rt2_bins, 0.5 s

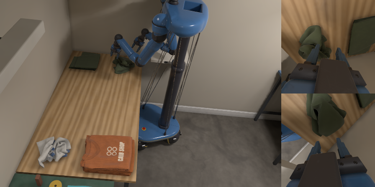R 334 -246 201, 37 -4 -93, 87 -34 36, 55. L 501 -75 179, 18 -10 -98, 97 -16 19, 56. Base. Camera -33 1851 1479, 9 -75 -66, -97 -20 10

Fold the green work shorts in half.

0 128 128 128 128 128 128 105 147 104 82 138 145 134 124 128 128 128
